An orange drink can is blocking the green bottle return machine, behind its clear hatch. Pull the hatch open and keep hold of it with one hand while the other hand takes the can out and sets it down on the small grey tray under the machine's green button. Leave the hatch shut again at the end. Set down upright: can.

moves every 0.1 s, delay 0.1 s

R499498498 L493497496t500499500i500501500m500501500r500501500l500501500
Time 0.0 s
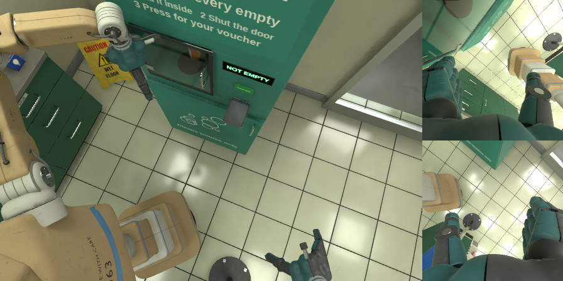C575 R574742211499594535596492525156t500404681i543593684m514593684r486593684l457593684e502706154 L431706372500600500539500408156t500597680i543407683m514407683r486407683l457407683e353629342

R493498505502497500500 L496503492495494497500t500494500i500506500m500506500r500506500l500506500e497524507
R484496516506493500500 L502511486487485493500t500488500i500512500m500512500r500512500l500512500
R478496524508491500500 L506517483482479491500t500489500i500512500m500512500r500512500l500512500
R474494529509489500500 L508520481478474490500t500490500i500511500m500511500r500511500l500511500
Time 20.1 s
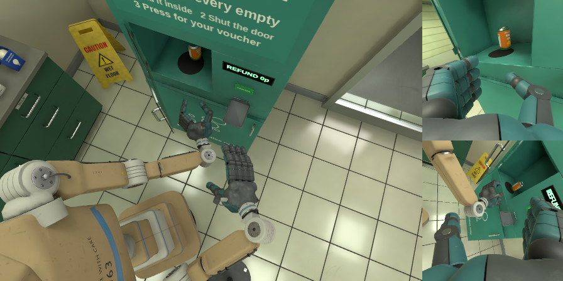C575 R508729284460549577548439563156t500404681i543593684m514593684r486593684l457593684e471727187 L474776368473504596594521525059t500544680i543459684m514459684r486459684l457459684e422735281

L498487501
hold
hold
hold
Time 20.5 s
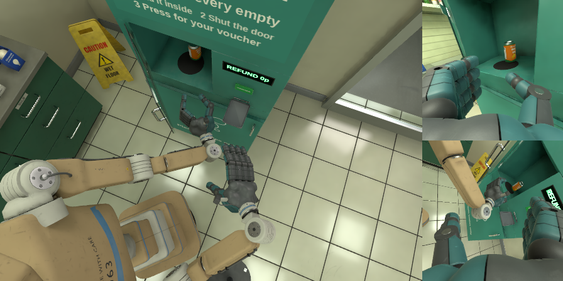C575 R508729284460549577547439563156t500404681i543593684m514593684r486593684l457593684e471727187 L475768371467497594593518533059t500544680i543459684m514459684r486459684l457459684e426732284

hold
hold
hold
Le507497502
Le505500502
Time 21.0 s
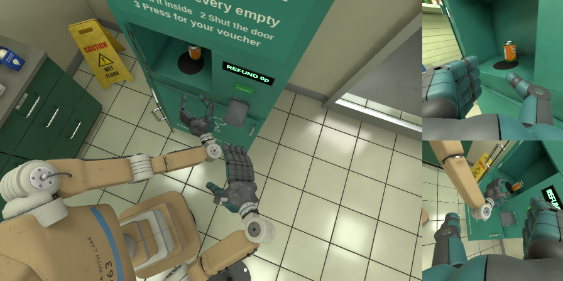C575 R508729284460549577548439563156t500404681i543593684m514593684r486593684l457593684e471727187 L475768371467497594593518533059t500544680i543459684m514459684r486459684l457459684e426731284

Re508501501 Le504503502
R499497498e508501501 Le503504502
Re508502501 Le503505502
Re508503501 Le502507502
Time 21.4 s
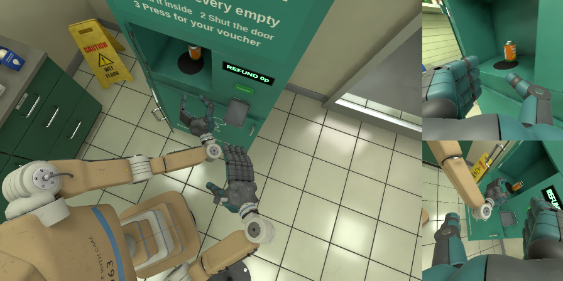C575 R508729284460549577547439563156t500404681i543593684m514593684r486593684l457593684e472729187 L475768371467497594593518533059t500544680i543459684m514459684r486459684l457459684e425734283

Re509504501 Le502509502
Re509504501 Le502509502
R499498499e509505501 L499496498e502510502
Re510506502 Le501512502
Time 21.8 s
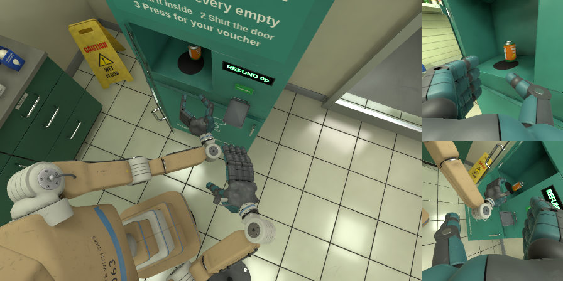C575 R508729284460549577548439563156t500404681i543593684m514593684r486593684l457593684e473733188 L475768371467497594593518533059t500544680i543459684m514459684r486459684l457459684e422742282

Re510506502 Le501513502
Re510507501 L498497499e502513502
Re511507501 Le502515503
Re512508502 Le502515502
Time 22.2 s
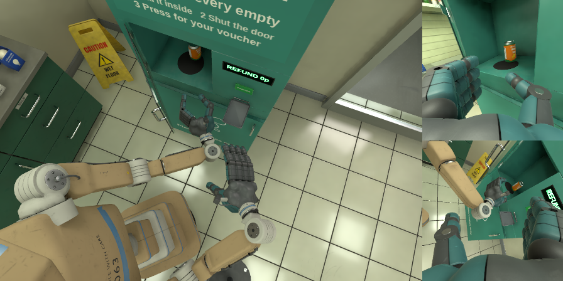C575 R508729284460549577547439563156t500404681i543593684m514593684r486593684l457593684e476737189 L475768371467497594593518533059t500544680i543459684m514459684r486459684l457459684e419750282

Re512508502 Le503516502
Re512508501 Le503516503
Re513508501 Le503517503
Re513509501 Le503518503
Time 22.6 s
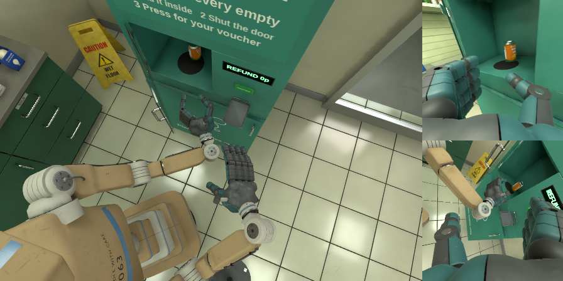C575 R508729284460549577547439563156t500404681i543593684m514593684r486593684l457593684e478741189 L475768371467497595593518532059t500544680i543459684m514459684r486459684l457459684e418756282

R500498499e513509502 Le504518503
Re513508502 Le504517504
Re513508502 Le505517504
R499498498e513508501 Le505517504
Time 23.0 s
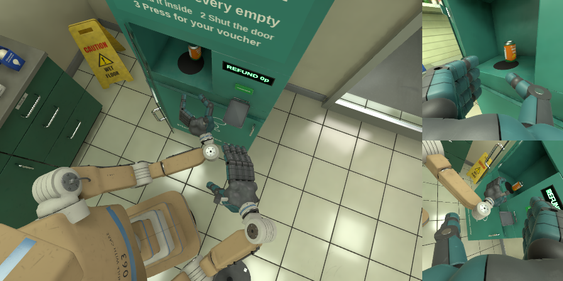C575 R508729284460549577547439563156t500404681i543593684m514593684r486593684l457593684e483746190 L475768371467497595593518533059t500544680i543459684m514459684r486459684l457459684e417766282

Re512508501 Le505516504
Re512507501 Le506516505
Re512507502 Le506516505
Re512507502 Le506516505
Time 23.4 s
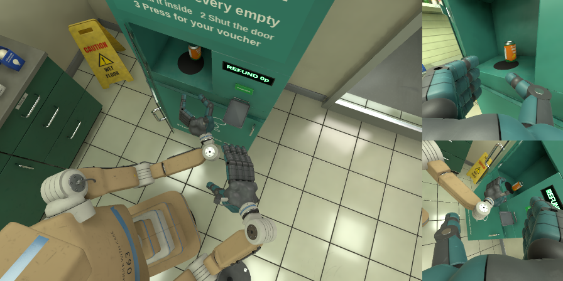C575 R508729284460549577547439563156t500404681i543593684m514593684r486593684l457593684e487750191 L475768371467497594593518533059t500544680i543459684m514459684r486459684l457459684e417774283

Re512507501 Le506516505
Re512507501 Le507516506
Re512506502 Le507516506
Re512506502 Le507515506
